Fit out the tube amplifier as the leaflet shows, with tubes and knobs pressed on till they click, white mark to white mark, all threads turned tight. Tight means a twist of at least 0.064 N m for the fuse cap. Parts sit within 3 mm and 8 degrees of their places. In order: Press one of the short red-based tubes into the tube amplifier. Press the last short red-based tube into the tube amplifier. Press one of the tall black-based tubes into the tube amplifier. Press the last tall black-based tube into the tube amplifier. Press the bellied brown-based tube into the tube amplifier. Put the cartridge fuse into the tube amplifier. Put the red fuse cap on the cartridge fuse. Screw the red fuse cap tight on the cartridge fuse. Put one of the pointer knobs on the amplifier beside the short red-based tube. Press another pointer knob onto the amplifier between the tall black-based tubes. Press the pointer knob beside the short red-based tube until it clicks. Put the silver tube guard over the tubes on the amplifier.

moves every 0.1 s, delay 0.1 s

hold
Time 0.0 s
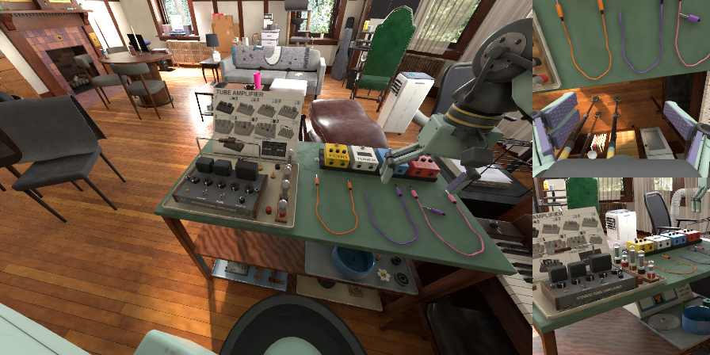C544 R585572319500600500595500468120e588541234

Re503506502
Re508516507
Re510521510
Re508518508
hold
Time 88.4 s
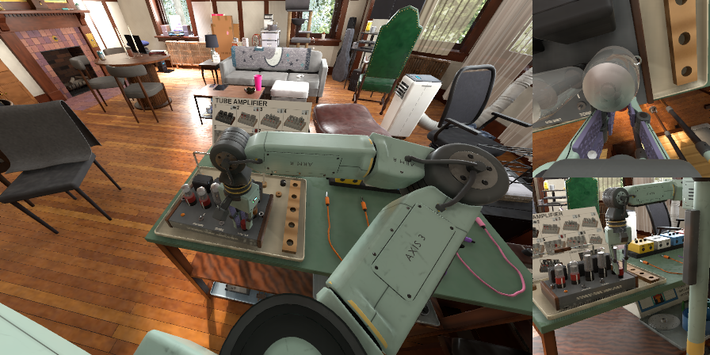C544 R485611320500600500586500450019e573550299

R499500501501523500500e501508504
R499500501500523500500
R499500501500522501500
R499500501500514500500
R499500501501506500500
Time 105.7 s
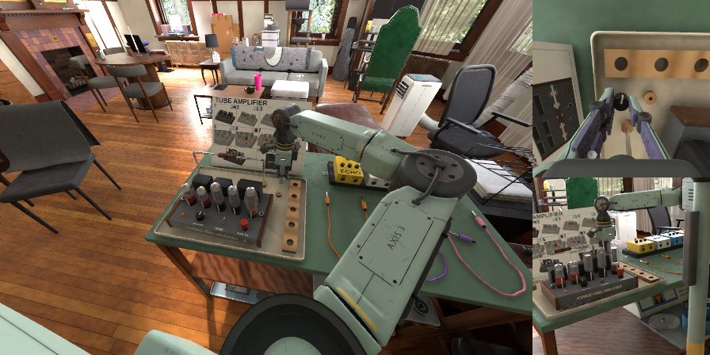C544 R515618375500600501486501401022e571556304

R459438457499459500500
R454436451499454500500
R453440450499453500500
R451449449499451500500
R450461449499451500500
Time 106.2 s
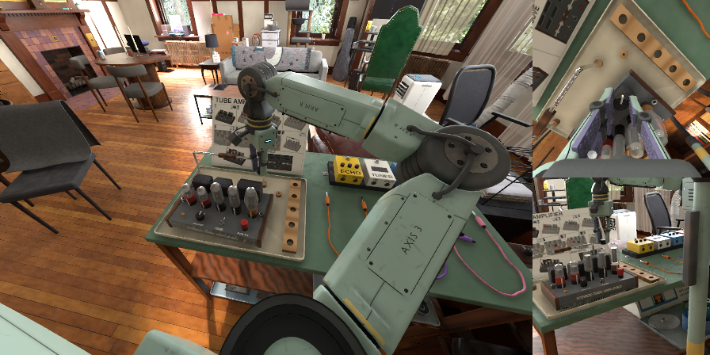C544 R494587353500600502557502418022e568544301

R452479450498452500500
R452492450499452500500
R458509456499458500500
R467522465499467500500
R478538477499478500500
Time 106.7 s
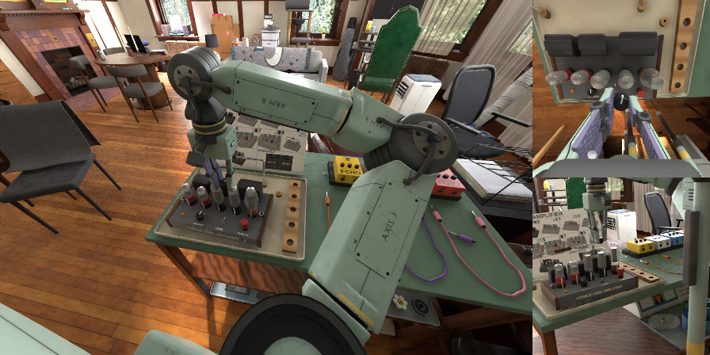C544 R472582329500600501598500482022e558543310

R487549488499488501500
R495553495499495501500
R498549498
R500536500
R500523500
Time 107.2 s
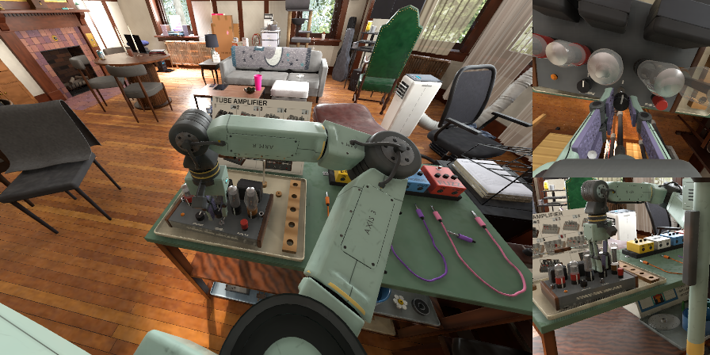C544 R467606324500600500600500498022e556554317

R500510500
R500503500
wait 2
R500500500
R500501500
R500503500
R500505500
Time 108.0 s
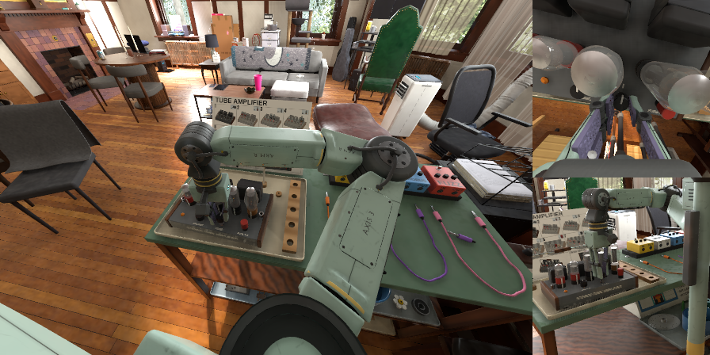C544 R467610324499600500600501498022e557557317

R500506500
R500506500
R500506500
R500500500
R500497501
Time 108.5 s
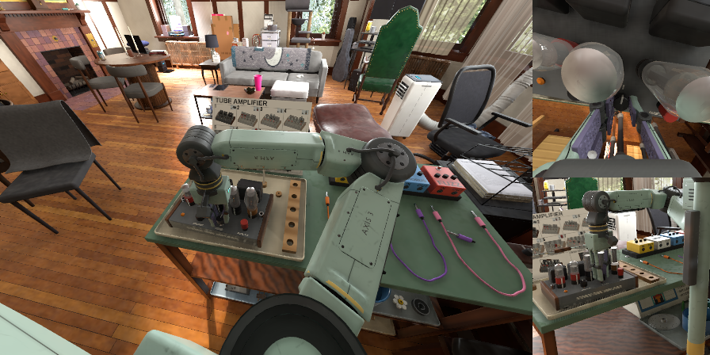C544 R467612324499600500600501498022e557559318

hold
hold
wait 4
R500501501
R500502501
R500503501
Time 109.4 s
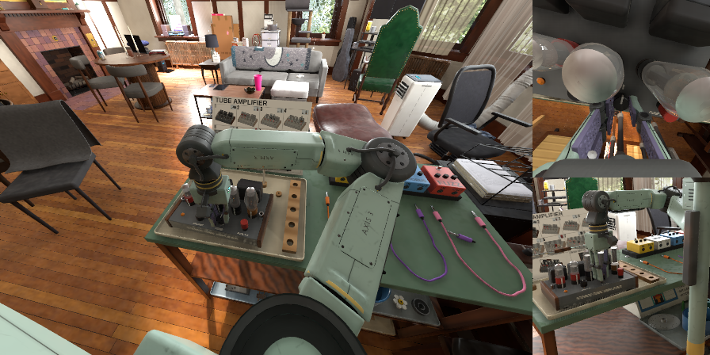C544 R467612324499600500600501498022e557558317

hold
hold
R500501501
hold
R500502501
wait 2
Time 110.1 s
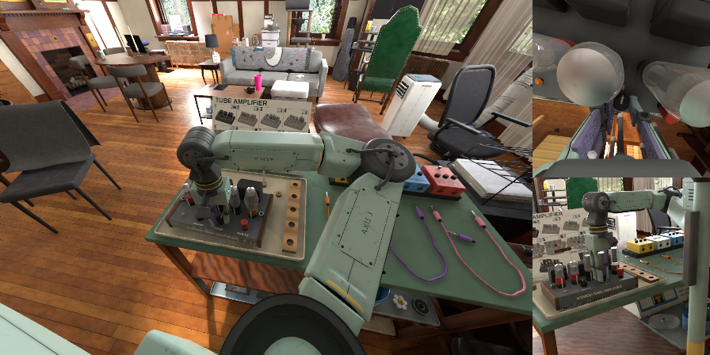C544 R467613324499600500600501498022e557559318

R500501501
R500502501
hold
hold
R500501501
R500502501
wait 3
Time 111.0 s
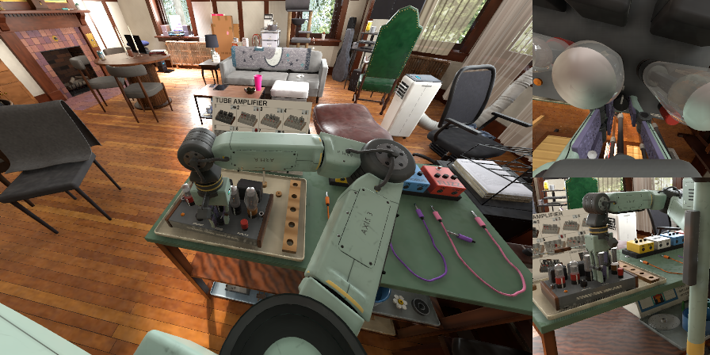C544 R467613324499600500600501498022e557559318

hold
R500502500
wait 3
R500503500
hold
R500502501500500499500
hold
R501502500
R502502500
R501502500
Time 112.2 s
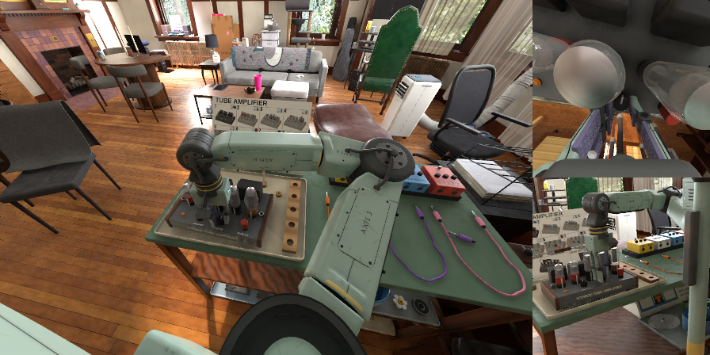C544 R467613324500600500600500498022e557559318

R500502499
hold
R500503499
R499503500
R499502500
R498502500
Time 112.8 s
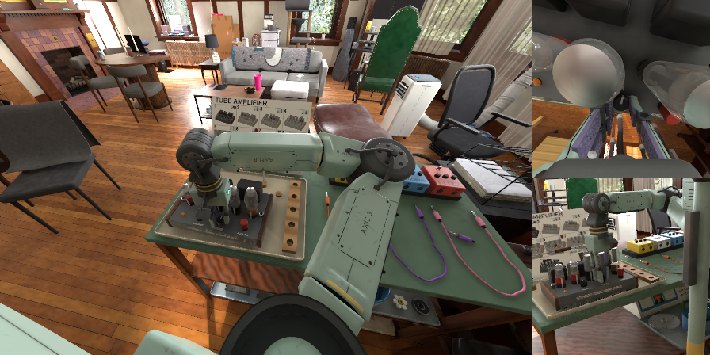C544 R467613324500600501600500498022e557559318

R499502501
R499502502
R500502502
R500502503
R501502503
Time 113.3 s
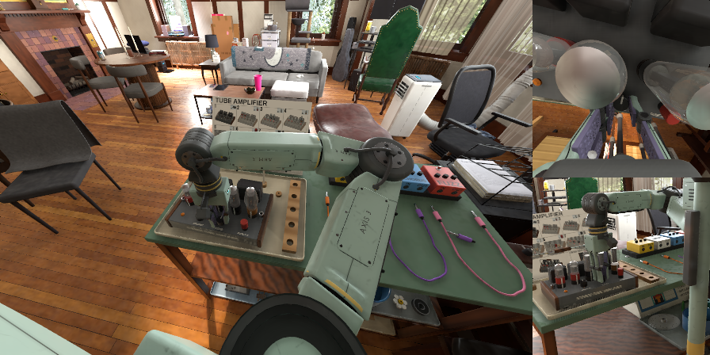C544 R467613324500600500600500498022e556559318

hold
R502502503
R502502502
R502502501
R501502500
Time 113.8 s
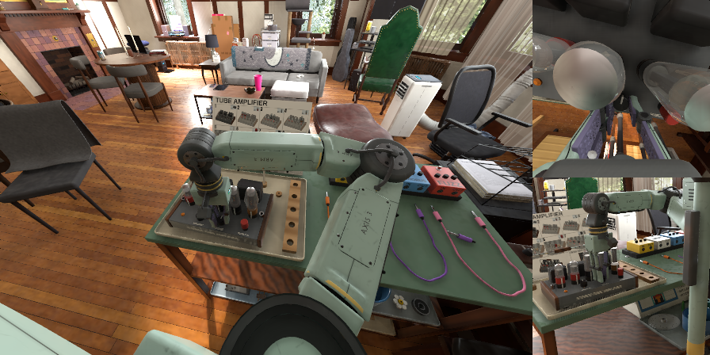C544 R467613324500600500600500498022e557559318

R501503499
R500502498
R499502498
hold
hold
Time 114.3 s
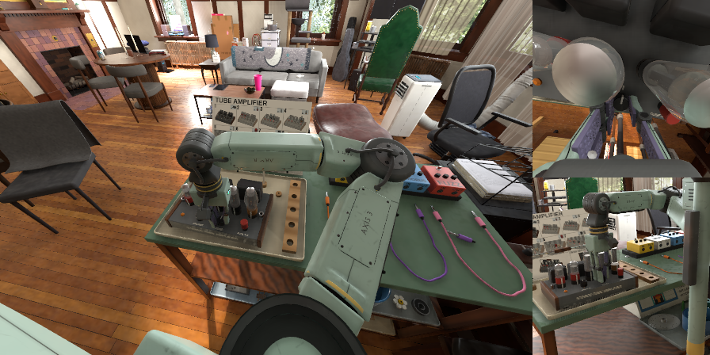C544 R467613324500600501600500497022e557559318

hold
R500503498
hold
R501502497
R500502496
R500502495
R500503494
R500502496
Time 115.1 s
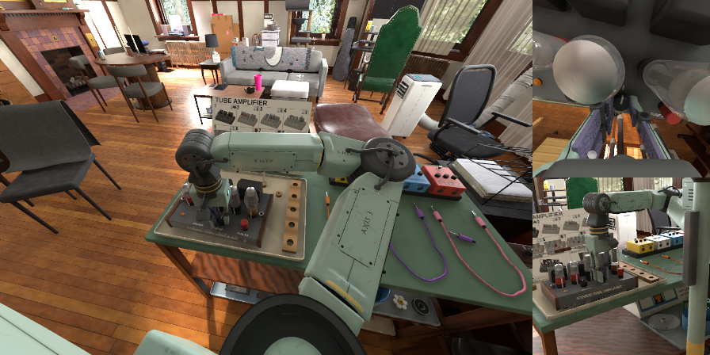C544 R467613324500600502600500497022e557558317

R500503498499499500500
R500503499500500500500
R500502500501500500500
R500500501
R500499502
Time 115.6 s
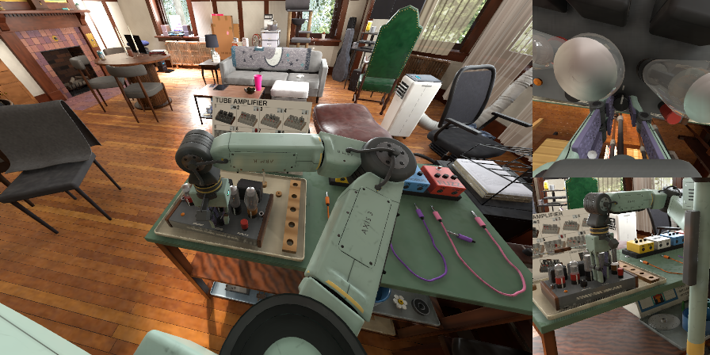C544 R467613324500600503600500497022e557558317

hold
R500500501
R500502501
R500503502
R500503502
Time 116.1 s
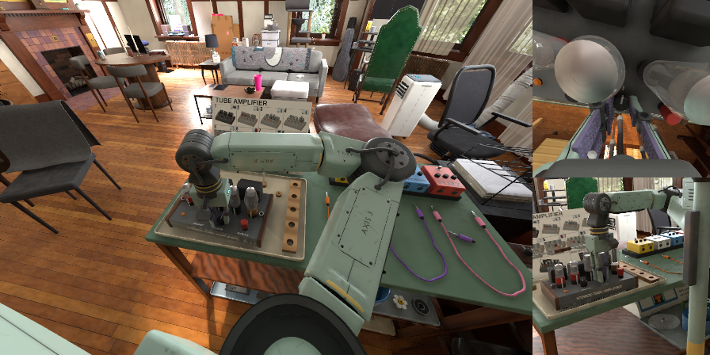C544 R467613324500600503600500498022e557558318

R500503501
hold
R499503501
R499502501
R498502501
R497502500
R497502501
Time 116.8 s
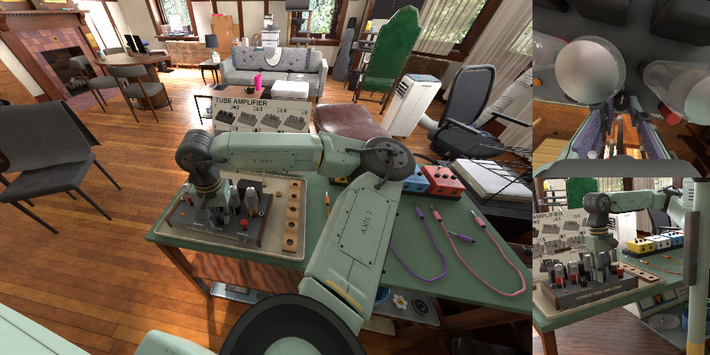C544 R467613324500600502600500498022e557558318

R496502501
R495502502
R495502501
R498502500
R499502500501500501500
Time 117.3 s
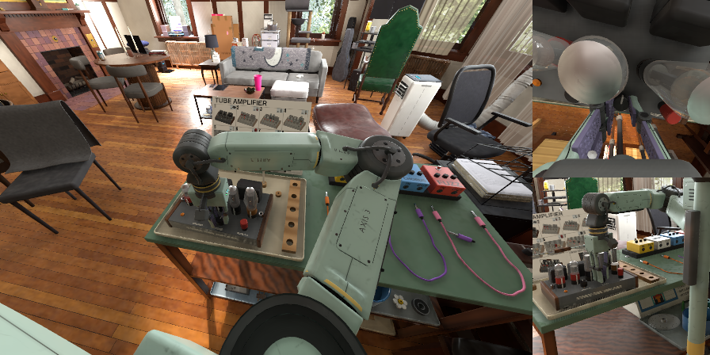C544 R466613324501600502600499497022e555558318

R500501500500500500500
R501500500
R502499499
R502498499
R502500500
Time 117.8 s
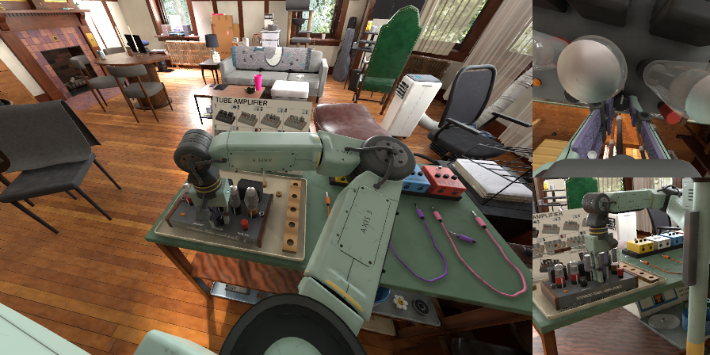C544 R467613324501600502600499497022e557558317

R502502500
R502503500
R502503500
R501502500
R500502500
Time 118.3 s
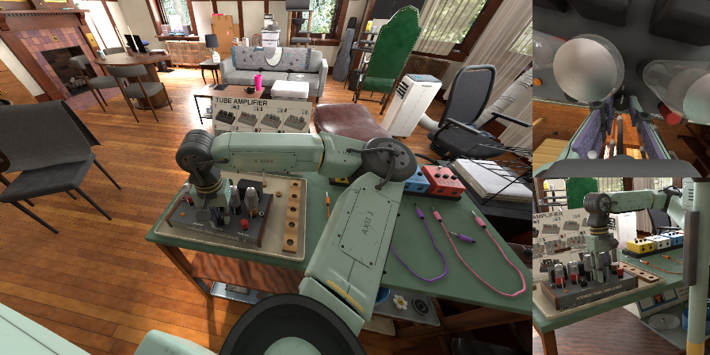C544 R467613324500600503600500497022e557558317

hold
R501503501
R501502502
hold
R501502503
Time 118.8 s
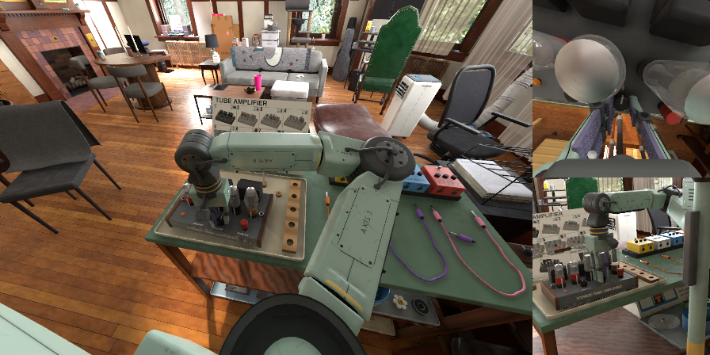C544 R467613324501600502600499498022e557558318

R501502504
R502502505
R502502506
R502501505
R502500504
